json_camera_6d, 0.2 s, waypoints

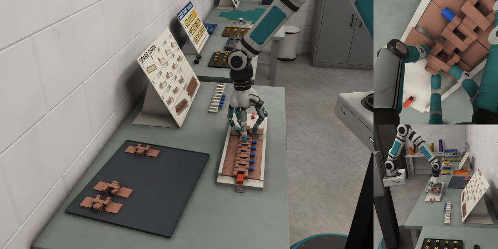R 214 9 1304, 16 89 42, -85 -9 52, 41, tips 0 -28 147, 102 -33 138, 17 24 147, -16 23 146, -101 -33 138. Base. Camera 703, -2 -87 -50
{"arm": {"position": [0.214, 0.009, 1.304], "rotation": [-0.499, 0.438, -0.748, -0.851, -0.086, 0.518], "gripper": 0.041, "thumb": [0.000, -0.028, 0.147], "index": [0.102, -0.033, 0.138], "middle": [0.017, 0.024, 0.147], "ring": [-0.016, 0.023, 0.146], "little": [-0.101, -0.033, 0.138]}, "base": [0.000, 0.000, 0.000]}

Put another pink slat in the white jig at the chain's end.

{"arm": {"position": [0.215, 0.012, 1.306], "rotation": [-0.499, 0.420, -0.758, -0.861, -0.143, 0.487], "gripper": 0.026, "thumb": [0.000, -0.025, 0.146], "index": [0.103, -0.034, 0.137], "middle": [0.016, 0.020, 0.146], "ring": [-0.016, 0.022, 0.146], "little": [-0.101, -0.033, 0.138]}, "base": [0.000, 0.000, 0.000]}
